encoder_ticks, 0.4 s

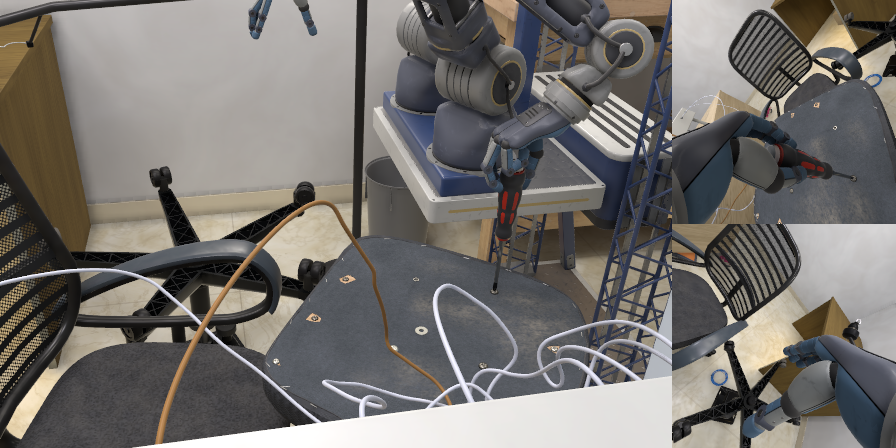R joints -18 -14 11 132 -28 32 49, 520 8 952, 0 0 -100, 100 0 0, 81, tips 13 -10 103, 18 89 104, 3 90 105, -11 90 102. L joints 28 37 -90 134 -115 -92 24, 262 426 848, 4 1 -100, -100 2 -4, 20, tips 10 -19 104, 18 -51 104, 5 -54 105, -8 -37 47. Torso joints 359. Camera 650 1224 1289, -16 -84 -51, -98 18 1
1848,1889,2177,3547,1729,2413,2610,81,13,-10,103,18,89,104,3,90,105,-11,90,102,2371,2473,1020,3571,741,999,2325,20,10,-19,104,18,-51,104,5,-54,105,-8,-37,47,359

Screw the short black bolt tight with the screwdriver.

1848,1889,2177,3548,1728,2412,2611,81,13,-10,103,18,89,104,3,90,105,-11,90,102,2322,2489,951,3640,835,1039,2419,5,10,-42,97,18,-47,104,4,-39,97,-8,-36,47,359
